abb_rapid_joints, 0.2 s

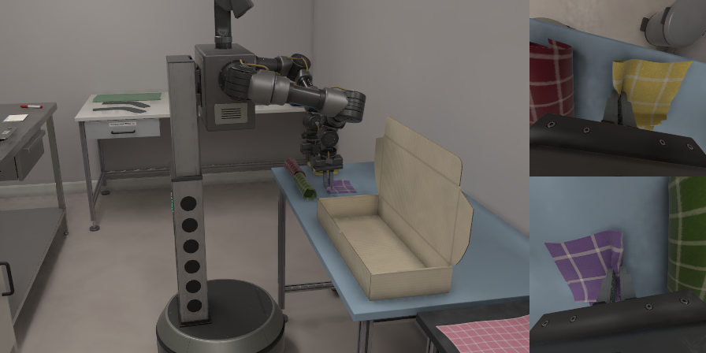R joints 78 11 -111 98 -66 -18 89, 450 -75 14, 6 5 -100, -100 5 -6, 10. L joints 85 19 -122 103 -54 -14 78, 459 144 15, 5 -6 -100, 100 -5 5, 4. Torso joints 790. Base. Camera -221 -1989 776, 20 92 -34, 98 -21 -1
T_ROB_R: MoveAbsJ [78.0,11.2,-110.7,98.4,-65.8,-18.2,88.7], vmax, fine, tool0;
T_ROB_R: g_MoveTo 9.6;
T_ROB_L: MoveAbsJ [84.7,18.8,-122.1,103.1,-54.1,-14.4,78.4], vmax, fine, tool0;
T_ROB_L: g_MoveTo 3.7;
Set_torso [789.9];
Set_base [0.0,0.0,0.0];

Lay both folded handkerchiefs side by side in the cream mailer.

T_ROB_R: MoveAbsJ [77.9,11.2,-110.7,97.8,-65.6,-18.0,88.1], vmax, fine, tool0;
T_ROB_R: g_MoveTo 9.1;
T_ROB_L: MoveAbsJ [84.7,18.7,-122.0,102.5,-54.1,-14.1,77.9], vmax, fine, tool0;
T_ROB_L: g_MoveTo 3.6;
Set_base [0.2,0.0,0.0];
